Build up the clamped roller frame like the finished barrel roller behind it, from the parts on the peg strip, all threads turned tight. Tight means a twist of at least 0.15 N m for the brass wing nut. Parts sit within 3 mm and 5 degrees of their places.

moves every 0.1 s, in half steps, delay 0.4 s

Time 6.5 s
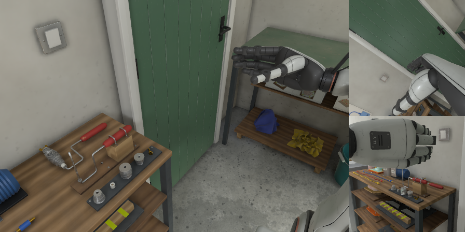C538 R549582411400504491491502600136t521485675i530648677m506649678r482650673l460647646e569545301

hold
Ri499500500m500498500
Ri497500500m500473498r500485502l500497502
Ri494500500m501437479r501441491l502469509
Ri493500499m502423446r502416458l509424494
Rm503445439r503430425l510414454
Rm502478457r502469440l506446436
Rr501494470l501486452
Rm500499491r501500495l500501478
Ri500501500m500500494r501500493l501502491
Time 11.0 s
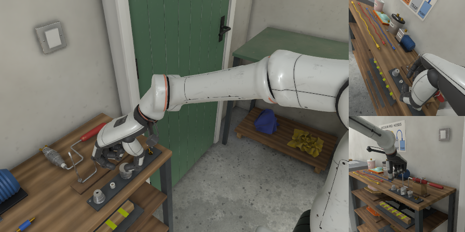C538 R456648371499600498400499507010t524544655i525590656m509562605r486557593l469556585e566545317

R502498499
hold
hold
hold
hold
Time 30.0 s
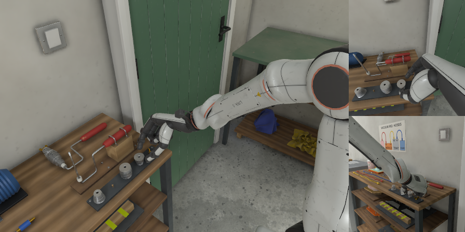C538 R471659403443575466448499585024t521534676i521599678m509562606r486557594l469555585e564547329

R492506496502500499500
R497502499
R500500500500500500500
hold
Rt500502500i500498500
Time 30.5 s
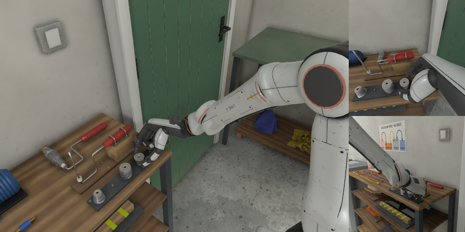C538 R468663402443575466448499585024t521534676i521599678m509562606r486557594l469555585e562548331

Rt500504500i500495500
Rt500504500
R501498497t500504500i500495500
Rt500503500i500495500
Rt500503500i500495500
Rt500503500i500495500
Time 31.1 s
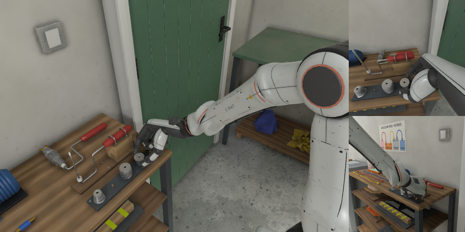C538 R468663402443575466448499585019t521538676i522595678m509562606r486557594l469555585e562548332

Rt500501500i500498499
Rt500505499i500495498m500500497r500500498l501500498
Rt501509497i501491497m500499495r500500496l501501496
R500498500t501510498m500499495r500500496
R500494500t501510498i501491498m500500495r500500496l501501496
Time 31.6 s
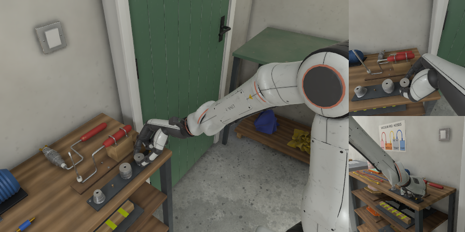C538 R468663401443575466448499585015t521540677i522591679m509562606r486557594l469555585e562548331

R502488499m500500495r500500496l501501496
R502476499m500500496r500501496
R500468500m500500496r500501496l500501497
R497460497500498500500m500500496r500501496l500501497
R492456494500494500500
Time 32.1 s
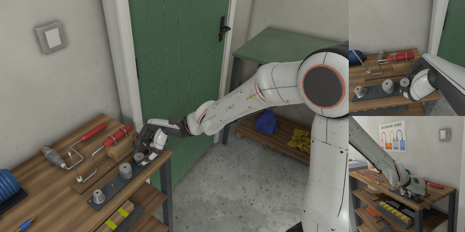C538 R468662402443575466448499585013t521541676i522590678m509562598r486557588l470557579e562548331

R476450491500488500500m500500496r500501496l500501497
R461450483500480500500
R444448476500472500500m500501497r499501497l500501498
R433446473500468500500m500502498r499502498
R426446471500464500500
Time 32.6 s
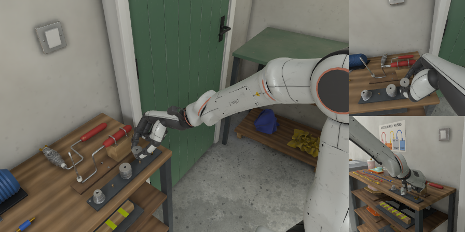C538 R466651400445575464444499583013t521541676i522590678m509562593r486558582l469558575e565546326

R425444469498462501500
R425446467498464501500
R425446467499464503500
R423446468499464503500
R425450469499464503500
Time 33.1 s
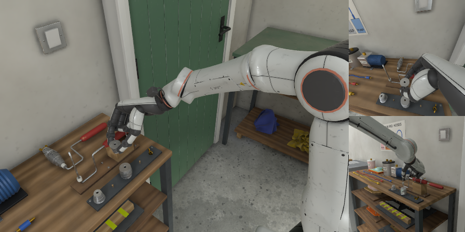C538 R448637392459576449422500562014t521541676i522590678m509564589r485560580l469559573e558548332

R430462470499468503500
R442474474499474503500
R458484480499482503500
R475494487499490503500
R489498493499496503500
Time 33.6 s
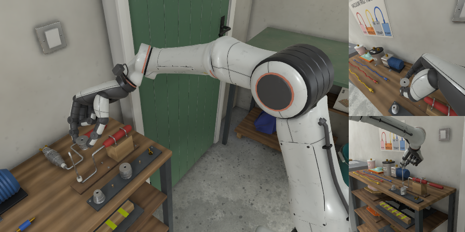C538 R429624383479576438406501533014t521541676i522590678m509564589r485560580l469559573e544556342

hold
hold
hold
hold
hold
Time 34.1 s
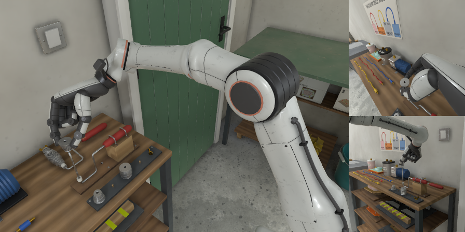C538 R422623379485575436403500523014t521541676i522590678m509564589r485560580l469559573e538560345

hold
R502500499
R502502499
R502508499
R501512497
R501518497t500509498r500501499
R500522500
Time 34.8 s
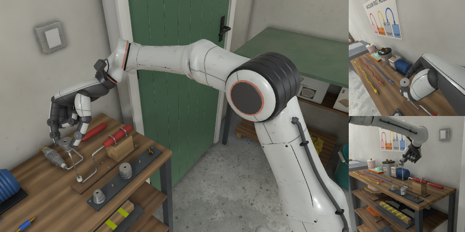C538 R422623380485575436403500523014t521541676i522590678m509564589r485560580l469559573e538560345

R500532500
R502544499
R502558499
R502566499
R502570499
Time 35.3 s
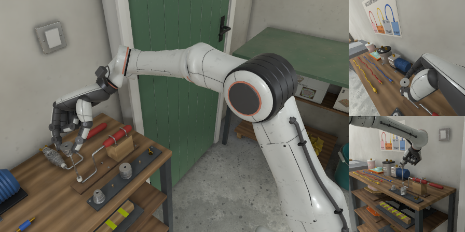C538 R422629380485575436403500523014t521541676i522590678m509564589r486561579l469559573e537561346

R502566499
R502560499
R502546499
R502528499
R502514499
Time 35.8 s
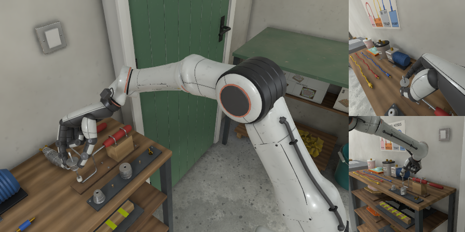C538 R422647380485575436403500523014t521541676i522590678m509564589r486561579l469559573e534564350

hold
hold
Rt500507498i501493498
Rt500502500i500498500
Rt500499500i500501500
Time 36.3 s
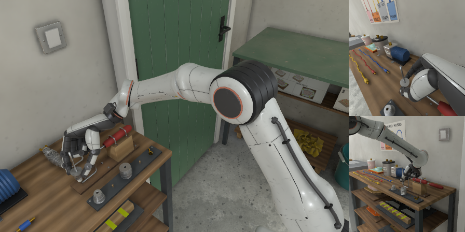C538 R422655380484575436403500523014t521541676i522590678m509564589r486561579l469559573e532566351

Rt500499500i500501500
Rt500498500i500502500
Rt500498500i500502500
Rt500497500i500503500
Rt500498500i500503500m500499506r500500504l501498503
Rr500498505l500498504
Rm500500507r500497510l501497508
Rt501498500i500502500m500500504l500499505
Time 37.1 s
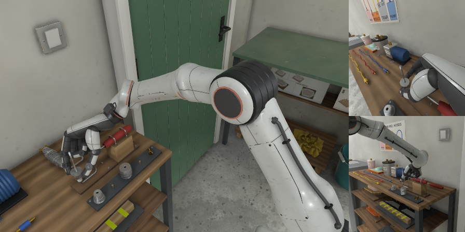C538 R422655380484575436403500524019t521538676i522594678m509564589r486561579l469559573e532566351

R503492501500502500500t501494500i500506500m500497506r500500505
R503484503500504500500m500498506r500500503l501500502
R506470506501510502500t500496500m500499505r500500503l501500502
R509460510501516502500r500500503l501500502
R520452510500520500500m499501503r500499502l500500502
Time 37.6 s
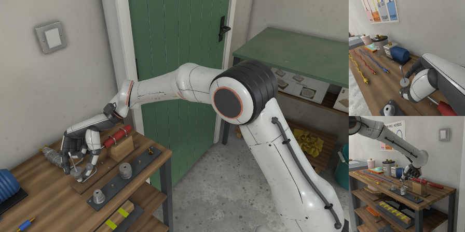C538 R422654380484575436403500524024t521535676i522599678m509562598r486558590l469556580e533566351

R530448509500524500500
R549452508500528500500l501499502
R566456504500530500500m500501501
R581462504500532500500
R589468503500534500500
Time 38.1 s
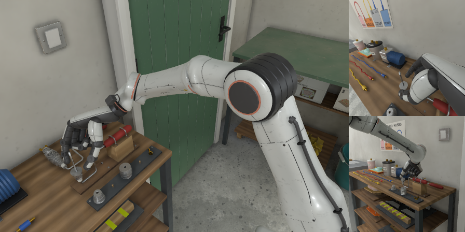C538 R426642383472575440409499542030t521531676i522603678m509561605r486557593l469556584e541558344

R587488504499534498500
R582508508499532498500
R576532514499532498500
R569550518499532498500
R560562517499532498500
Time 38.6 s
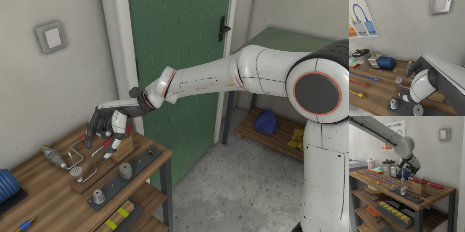C538 R445635385455574451425499566030t521531676i522603678m509562605r486557594l470555585e561547326

R548564514501528497500
R532560509501522497500
R516550503501516497500
R501534497
R494520495500502500500
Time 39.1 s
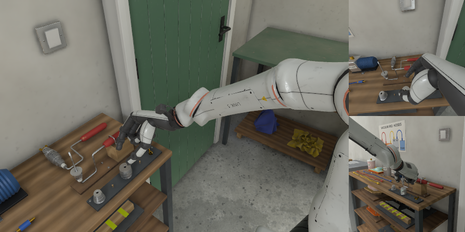C538 R462648390442574466448499586030t521531676i522603678m509562605r486557594l470555585e569545317

hold
R499502498
hold
hold
hold
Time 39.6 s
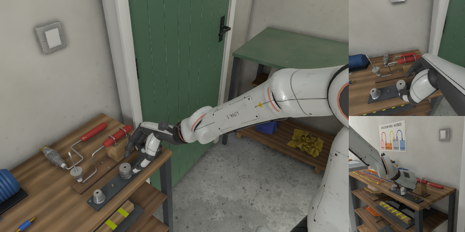C538 R463656390440574470455500589030t521531676i522603678m509562605r486557594l470555585e567545319

R497502499
R495506497
R492512496
R489514493502502499500
R487516492
R487516492
R492514496
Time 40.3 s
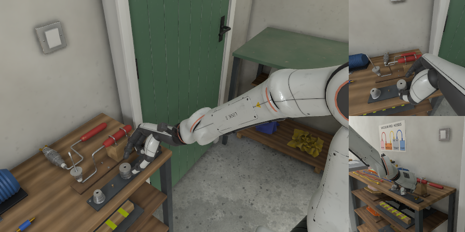C538 R462657390440574470455500589030t521531676i522603678m509562605r486557594l470555585e566545321

R495506497
hold
R499500498
hold
Rt500505500i500494500
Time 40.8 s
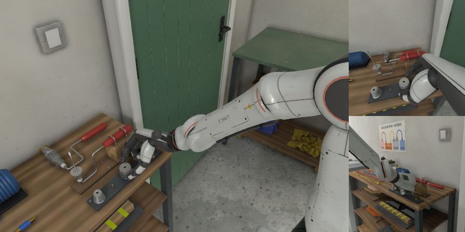C538 R459662389440575471455499590030t521531676i522603678m509562605r486557594l470555585e563546323

hold
Ri500494500
Rt500504500i500494500
Ri500494500
Rt500504500i500494500
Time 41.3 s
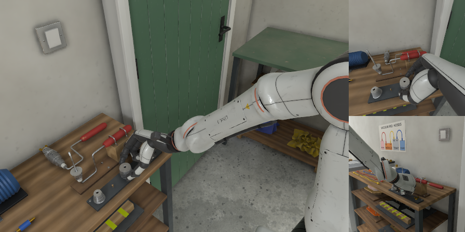C538 R458662388440575471456499590026t521533676i522600678m509562605r486557594l470555585e563546323

Rt500501500i500497499
Rt500504499i500495498m500500498r500501499l500500499
Rt501508498i501491497m500499495r500500496l501500496
Rt501510498i501490498
R502496499t501510498m500500495r500500496l501501496
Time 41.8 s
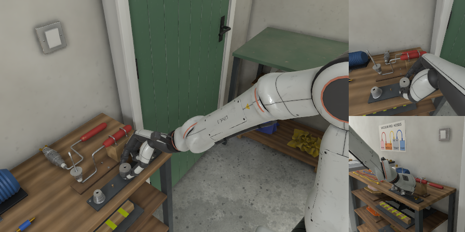C538 R458662388440575471456499590019t521537677i522594679m509562605r486557594l470555585e563546323

R502490499m500500495r500500496l501501496
R502480499r500500496
R500470500m500500496r500501496l500501497
R498458501m500500496r500501496l500501497
R491448499500496500500
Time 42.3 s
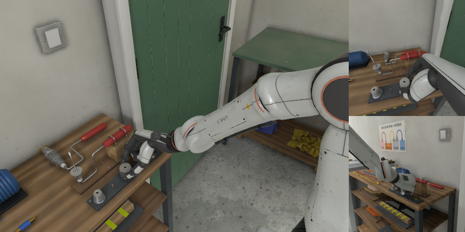C538 R459662388440575471456499590018t521538676i522593678m509562599r486557589l470556580e563546322

R479442498501492502500m500500496r499501496l500501497
R461436497501488504500
R446430496502484506500m500501497r499502498l500501498
R437422494500478506500
R432420490500476506500m500502498r500502499l500501499
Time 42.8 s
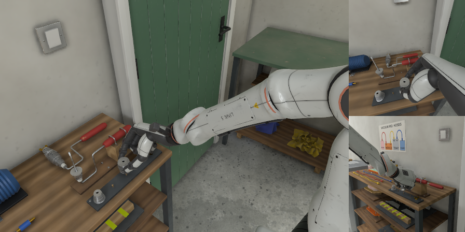C538 R457651388440575470454499589018t521538676i522593678m509561593r487557583l470557575e567545317

R431422486501474504500
R429426482500472500500r500502499
R431438480499472496500
R439460479501476496500
R448480483501482496500
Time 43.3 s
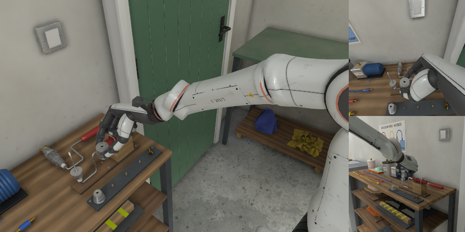C538 R441632386444573460439496579019t521538676i522593678m509563589r486560580l469559573e564546321

R464494486499488498500
R479502492500494500500
R491502497
hold
hold
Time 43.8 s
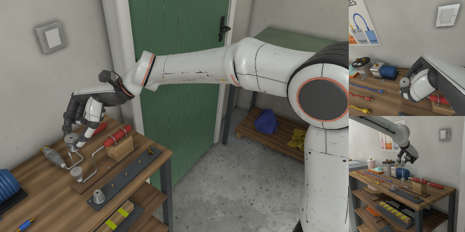C538 R425621380458575450423499564019t521538676i522593678m509564589r486561580l469559572e554549328

hold
hold
hold
hold
hold
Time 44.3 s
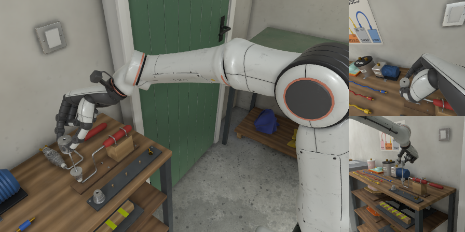C538 R423622379459575449422499562019t521538676i522593678m509564589r486561580l469559572e553549329

hold
hold
R504498499
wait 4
R502500499
R502506499
R501512497
R501516497
R502520499
R502532499
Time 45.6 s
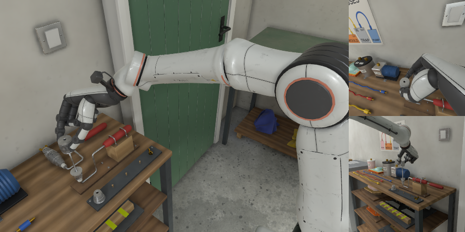C538 R423623379459575449422499562019t521538676i522593678m509564589r486561580l469559572e553549329

R502544499
R502556499
R502562499
R502558499
R502546499
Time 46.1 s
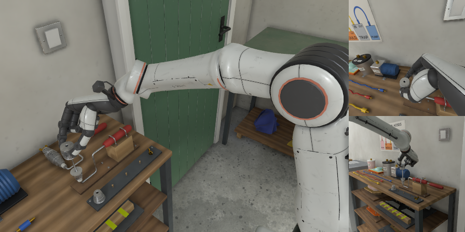C538 R423631379459575449422499562019t521538676i522593678m509564589r486561580l469559572e551550331

R504528499500500500500
R504514499
hold
R502498499
R502498499
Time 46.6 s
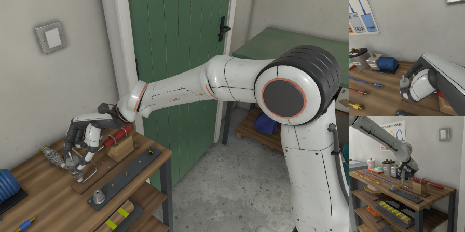C538 R423645379459575449422499562019t521538676i522593678m509564589r486561580l469559572e546552334

hold
Rt501507499i500493498
Rt500502500i500498500
Rt500499500i500501500
Rt500499500
Rt500498500i500502500
Rt500498500i500502500
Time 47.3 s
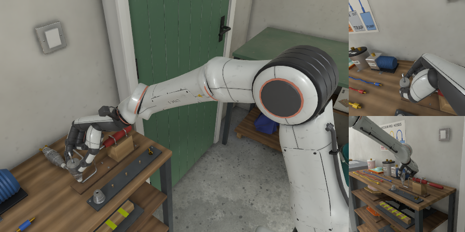C538 R423646379459575449422499562019t521538677i521593678m509564589r486561580l469559572e546552334

Rt500496500i500504500
Rt500497500i500505500m500499503r500499502l500499502
Rt500499500i500503500m500499508l501497504
Rm500499508r500497508l502496506
Rm500500509r500498506l501498507
R505492503m500499508
R509486508t501503500i500497499m500500508r500499507l500500506
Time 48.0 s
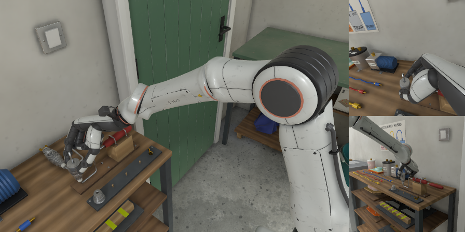C538 R423646379459575449422499562027t521533677i521600679m509563592r486560581l469558574e546552335

R516478512t501504500i500494499m500500504l501500504
R524472511500502500500t500502500i499497500m499500502
R540474500500504500500t500502500i500498500
R553484488498506501500t500499500i500501500
R566506475498510501500
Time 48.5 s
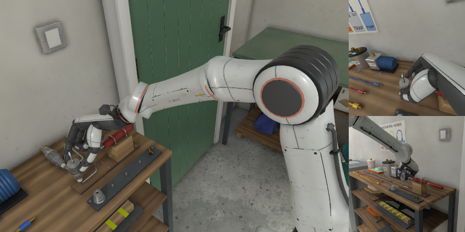C538 R424644380459575449422499562024t521535677i522598678m509562604r486557591l469555583e548552334

R568530464498514501500t500499500
R560552458498514501500
R549564462497512499500
R532564467497508499500
R516552472500506500500
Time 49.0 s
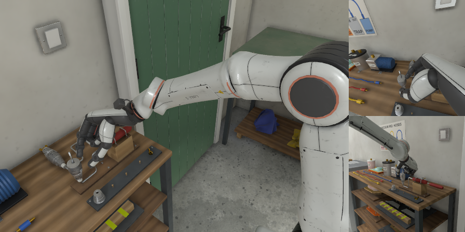C538 R438643377453574452428499569022t521536677i522596678m508562605r486557593l470556584e559547325

R505536482
R499520490
R496508495499500498500
hold
hold
